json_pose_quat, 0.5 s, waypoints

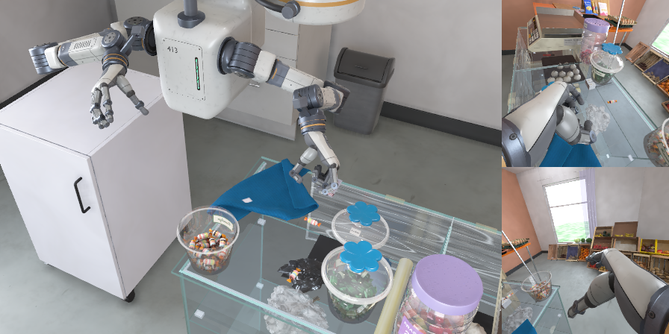R 425 54 248, 31 71 -63, 94 -12 32, 96, tips 15 -12 123, 21 106 124, 4 106 125, -13 107 122, -28 104 102. L 345 491 124, 66 -17 -74, -12 -99 12, 22, tips 17 -20 107, 17 -71 107, 6 -44 74, -10 -40 66, -22 -39 60. Camera 1173 754 910, -69 -34 -64, -45 89 1
{"right": {"position": [0.425, 0.054, 0.248], "rotation": [0.155, -0.635, -0.643, -0.399], "gripper": 0.096, "thumb": [0.015, -0.012, 0.123], "index": [0.021, 0.106, 0.124], "middle": [0.004, 0.106, 0.125], "ring": [-0.013, 0.107, 0.122], "little": [-0.028, 0.104, 0.102]}, "left": {"position": [0.345, 0.491, 0.124], "rotation": [0.078, 0.931, -0.033, 0.355], "gripper": 0.022, "thumb": [0.017, -0.020, 0.107], "index": [0.017, -0.071, 0.107], "middle": [0.006, -0.044, 0.074], "ring": [-0.010, -0.040, 0.066], "little": [-0.022, -0.039, 0.060]}}

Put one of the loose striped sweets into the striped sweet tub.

{"right": {"position": [0.425, 0.054, 0.247]}, "left": {"position": [0.456, 0.524, 0.036], "rotation": [0.002, 0.954, 0.020, 0.299], "gripper": 0.018, "thumb": [0.016, -0.024, 0.106], "index": [0.017, -0.070, 0.107], "middle": [0.006, -0.043, 0.074], "little": [-0.021, -0.039, 0.060]}}
